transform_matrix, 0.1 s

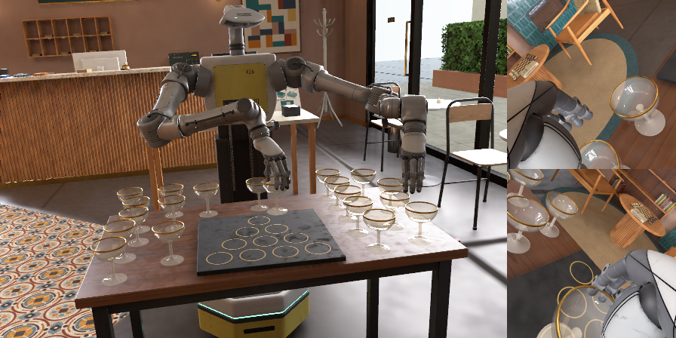R 602 53 170, -1 0 -100, 93 36 -1, 80, tips 11 4 134, 25 100 136, 7 101 135, -11 97 131. L 760 425 180, -1 0 -100, -92 39 1, 104, tips 9 10 133, 25 -112 135, 7 -113 135, -11 -113 131. Base. Camera 1973 -175 609, -96 11 -27, 13 99 -6
right matrix: -0.357 0.934 -0.009 0.602 0.934 0.357 -0.001 0.053 0.003 -0.009 -1.000 0.170; gripper: 0.080; thumb: 0.011 0.004 0.134; index: 0.025 0.100 0.136; middle: 0.007 0.101 0.135; ring: -0.011 0.097 0.131
left matrix: -0.387 -0.922 -0.007 0.760 -0.922 0.387 0.001 0.425 0.002 0.007 -1.000 0.180; gripper: 0.104; thumb: 0.009 0.010 0.133; index: 0.025 -0.112 0.135; middle: 0.007 -0.113 0.135; ring: -0.011 -0.113 0.131
base: 0.000 0.000 0.000

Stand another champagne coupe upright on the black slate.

right matrix: -0.341 0.940 -0.002 0.622 0.940 0.341 0.000 0.044 0.000 -0.002 -1.000 0.159; gripper: 0.065; thumb: 0.011 0.031 0.132; index: 0.024 0.085 0.136; middle: 0.007 0.092 0.135; ring: -0.011 0.094 0.131
left matrix: -0.419 -0.908 0.000 0.784 -0.908 0.419 0.001 0.441 -0.001 0.000 -1.000 0.156
